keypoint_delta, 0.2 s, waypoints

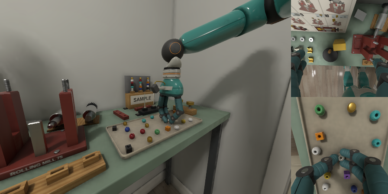R 89 145 338, 0 100 -1, -58 0 82, 1, tips 0 -10 145, 12 9 146, -12 7 146. L -421 -134 124, 0 100 0, 83 0 56, 126, tips 0 75 145, 12 -74 147, -12 -74 147. Base. Head -34 10. Camera 945, 0 18 98, 100 0 0

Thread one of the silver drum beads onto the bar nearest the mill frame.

R500499501497500504503500496t500504498i500496499m500498499 L500500500
